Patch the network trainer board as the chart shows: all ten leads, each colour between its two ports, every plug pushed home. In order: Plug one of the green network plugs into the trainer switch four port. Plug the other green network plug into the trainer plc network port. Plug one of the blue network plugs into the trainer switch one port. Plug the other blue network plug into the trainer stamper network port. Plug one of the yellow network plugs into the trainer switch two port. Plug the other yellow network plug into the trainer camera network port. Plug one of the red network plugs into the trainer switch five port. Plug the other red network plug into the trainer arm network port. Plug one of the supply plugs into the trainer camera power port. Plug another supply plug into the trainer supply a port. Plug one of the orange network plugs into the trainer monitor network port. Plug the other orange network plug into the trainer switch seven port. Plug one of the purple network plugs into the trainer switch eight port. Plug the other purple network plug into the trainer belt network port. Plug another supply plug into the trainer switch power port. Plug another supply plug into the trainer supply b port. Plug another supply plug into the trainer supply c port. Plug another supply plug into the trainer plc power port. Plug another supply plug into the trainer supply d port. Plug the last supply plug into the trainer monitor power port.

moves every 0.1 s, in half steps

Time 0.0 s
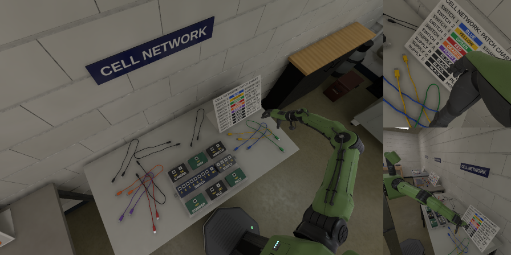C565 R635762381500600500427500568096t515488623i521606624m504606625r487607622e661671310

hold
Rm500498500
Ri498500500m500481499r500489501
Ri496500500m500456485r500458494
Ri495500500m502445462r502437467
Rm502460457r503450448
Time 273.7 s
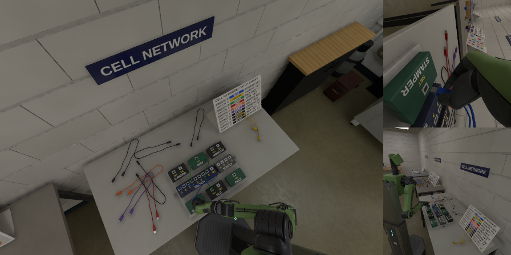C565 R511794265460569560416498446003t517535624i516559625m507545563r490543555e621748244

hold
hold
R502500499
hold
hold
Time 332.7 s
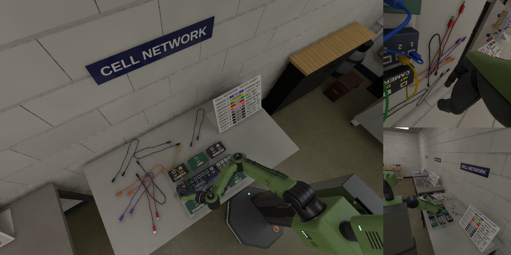C565 R489771286451531582431543442016t515525624i515569626m506543574r490540566e574759314

R472502521531482489500
R472502523531482489500
R472502523531484489500
R472502523531484489500
R474502524531484489500
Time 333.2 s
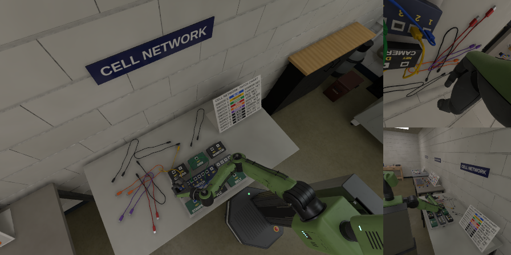C565 R481771292441513579445566448016t515525624i515569626m506543574r490540566e573759314

R474500522531484489500
R476498520531486487500
R478498520532488485500
R482498518532488485500
R484496519530488483500
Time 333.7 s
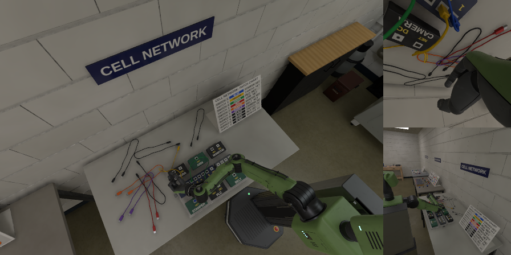C565 R474770298431499572462585465016t515525624i515569626m506543574r490540566e571758313

R488498517530490481500
R494500516528492479500
R498502516528492479500
R499504514526492478500
R501504508515496485500
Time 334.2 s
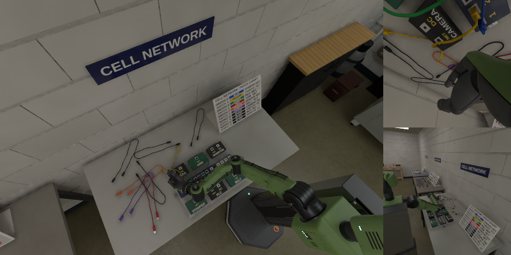C565 R472771302424495565482597487016t515525624i515569626m506543574r490540566e570759310

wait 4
R500498500
hold
hold
hold
R500496500
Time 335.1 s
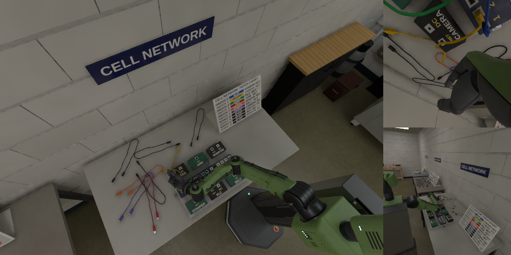C565 R472771302424495565484598489016t515525624i515569626m506543574r490540566e569759310

R500486500e498488498
R500472498e498472498
R502458498e500460500
R502448500e498454500
R500444502e496452500
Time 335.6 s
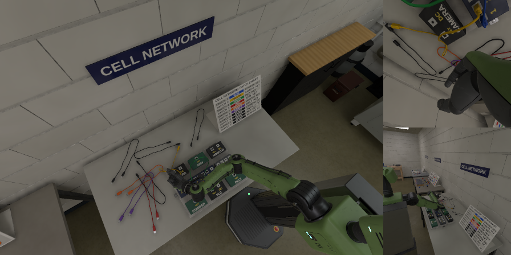C565 R472760302424495565484598489016t515525624i515569626m506543574r490540566e569751310

R500448500e498454500
R502454500e500456500
R502456500e500456500
R502456502e500456500
R500454500e498456500
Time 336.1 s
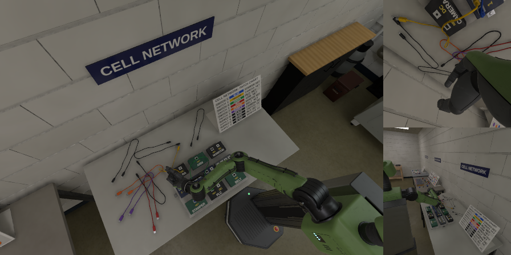C565 R472747302424495565484598489016t515525624i515569626m506543574r490540566e569738310

R500454500e498456500
R500460500e500458500
R502472500e504464500
R502486500
hold
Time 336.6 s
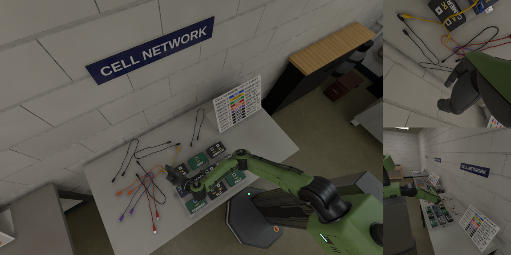C565 R472740302424495565484598489016t515525624i515569626m506543574r490540566e569728310

hold
hold
hold
hold
B500500491
B500500475
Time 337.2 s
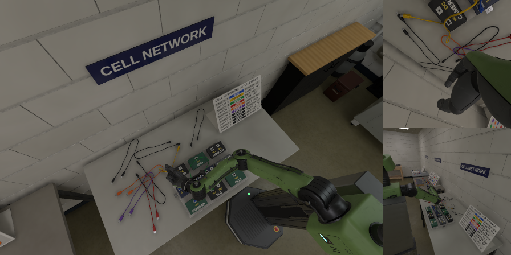C565 R473740304424495565484598489016t515525624i515569626m506543574r490540566e570728310

R500500504 B500500459
R502500506 B500500452
R502500504500500500500 B500500458
B500500475
R500498494 B502500491
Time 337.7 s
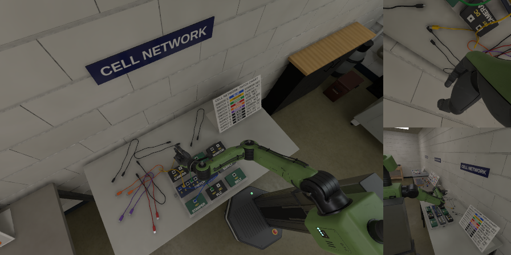C565 R484740331435495575482598492016t515525624i515569626m506543574r490540566e581728323

R498498492 B508500498
B516500495
R496502498 B524500491
B532500487
B540499483
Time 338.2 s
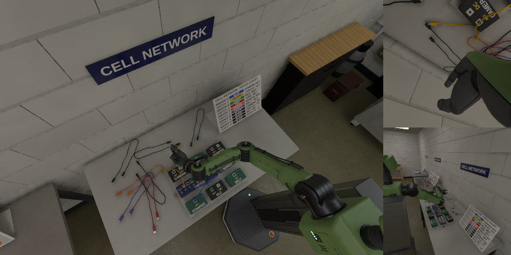C565 R477740330436495577482598492016t515525624i515569626m506543574r490540566e574728320

B547499480
B553499479
B558499477
B562499474
B565498473
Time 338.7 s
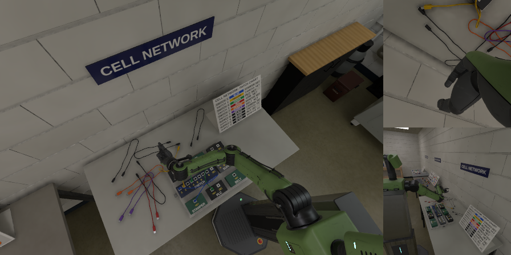C565 R458740333443495582482598494016t515525624i515569626m506543574r490540566e554728315

R500500502 B569498472
B570498473
B570498473
B570498472
B568498473
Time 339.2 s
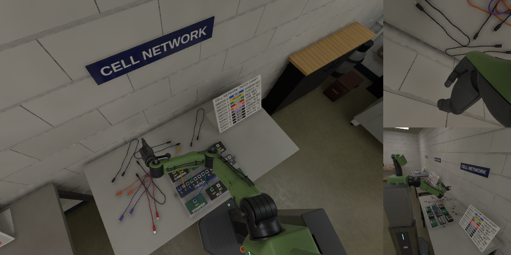C565 R435740340453495588481598496016t515525624i515569626m506543574r490540566e528728312

B565498474
B561498475
B557499478
B551499481
B545499482
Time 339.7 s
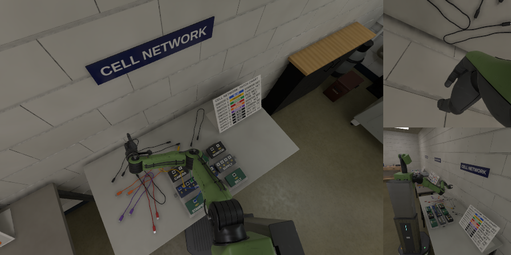C565 R415740348461495592481598497016t515525624i515569626m506543574r490540566e505728311

R501498497 B538499484
R504498499 B531499488
B523500492
B514500495
hold
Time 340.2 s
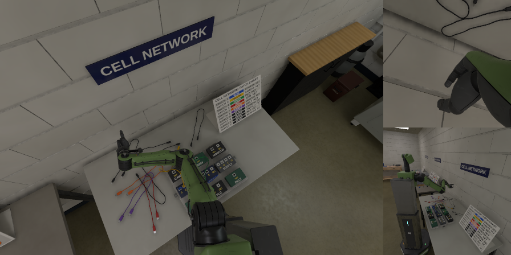C565 R405740351465495593481598498016t515525624i515569626m506543574r490540566e494728311

hold
hold
hold
hold
hold
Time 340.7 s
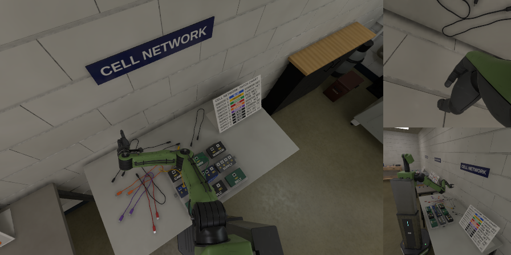C565 R406740352465495593481598498016t515525624i515569626m506543574r490540566e495728311

hold
hold
hold
hold
R515524500500500485500
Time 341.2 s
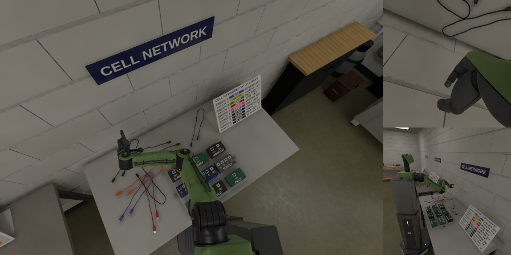C565 R406740352465495594481598498016t515525624i515569626m506543574r490540566e495728311

R530548500500502470500
R539558500499502463500
R543558499499502461500
R546558495499502461500
R547556497497502462500
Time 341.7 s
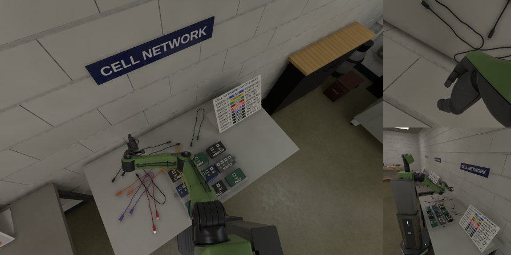C565 R417755352466507594514599498016t515525624i515569626m506543574r490540566e497733308

R549554496497502462500
R550550496497502462500
R550548496495502463500
R552550495495502463500
R555548496494502461500
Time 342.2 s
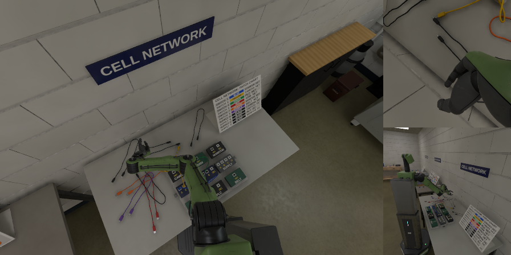C565 R431770351473522594547588493016t515525624i515569626m506543574r490540566e500737305

R556546498492502462500
R556546498492502462500
R557546497490500463500
R557544495490500463500
R559542494489500464500
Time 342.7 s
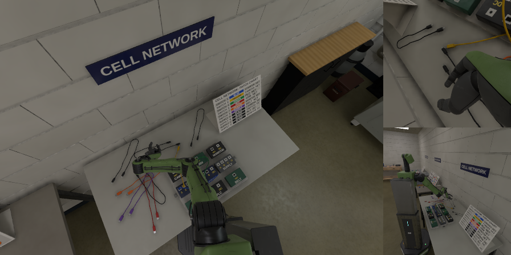C565 R447783350484537591575565487016t515525624i515569626m506543574r490540566e503741302

R560542493489500464500
R562542493489500464500
R562542488487500464500
R563542484485500465500
R562542482484500468500
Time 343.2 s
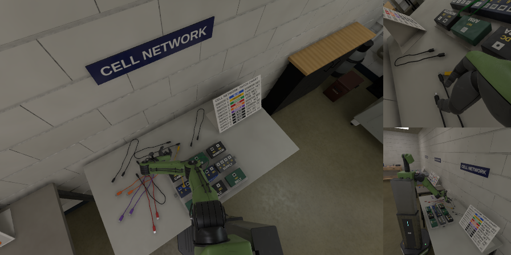C565 R464795347498551586592534482016t515525624i515569626m506543574r490540566e507744299

R559540481485500470500
R551532482487500475500
R539524485489500481500
R520512491493500490500
R506504498
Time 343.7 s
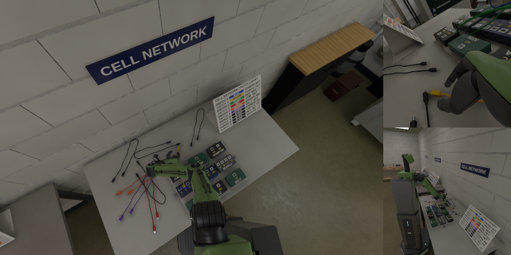C565 R477803343509560580597512479016t515525624i515569626m506543574r490540566e511747296

hold
R500500500500500500500
R501500502499500498500
R505506511498502494500
R510514522496504491500
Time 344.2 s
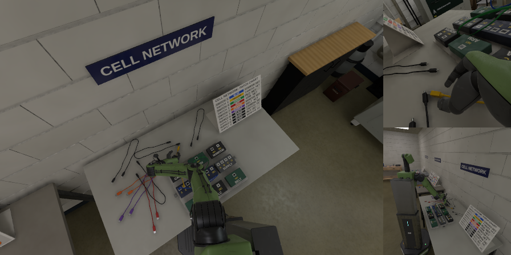C565 R477804344511560579597510479016t515525624i515569626m506543574r490540566e510747296

R513518529494506492500
R515518529493506490500
R515518524494504492500
R513518520493504494500
R510518513
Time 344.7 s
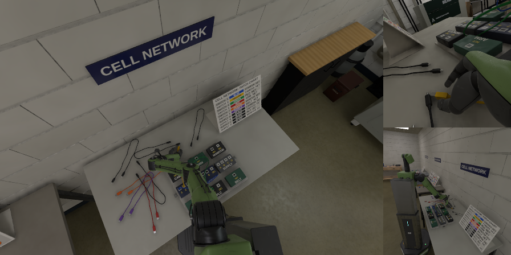C565 R482809351520563575596500474016t515525624i515569626m506543574r490540566e504746296

R506516508496500500500
R502514506
R502512504498500501500
hold
hold
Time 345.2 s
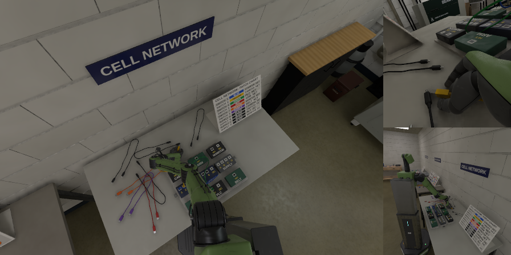C565 R483813352520565573596500473016t515525624i515569626m506543574r490540566e502746296

hold
hold
Rt500505500i500494500
hold
Rt500505500i500494500
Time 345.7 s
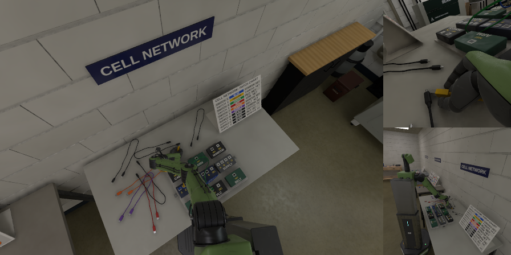C565 R483813352520565573596500473009t515529624i515564626m506543574r490540566e502746295

R500500500t500504500i501493500
Rt500503500i501494500
Rt499504500i500493500
Rt499504500i500493500
Rt499501500i500497499
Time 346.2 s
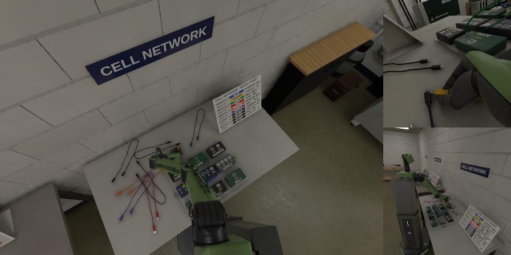C565 R483813352520565573596500473002t516533625i516557627m506543574r490540566e502746296

Rt500509498i502489497m500500499r500500499
Rt501516495i503483494m500500497r500500497
Rt500512497i502487496
Rt500510497i501489496m500500497r500500497
Rm500500497r500500497
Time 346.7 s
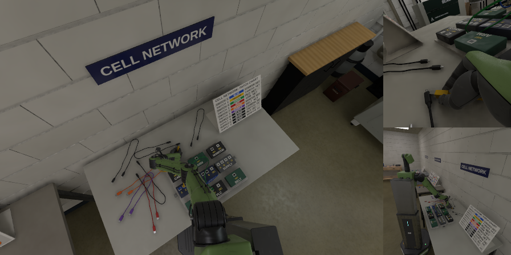C565 R483813352520565573596500473001t516533625i516555626m506543570r490540562e502746296

Rm500500497
Rm500500497r500500497
R500494500t500512497i502487496m500500497
R500484500501500497500t500513496m500500497r500501497
R500470500505500496500t501513496i502487495m500500497
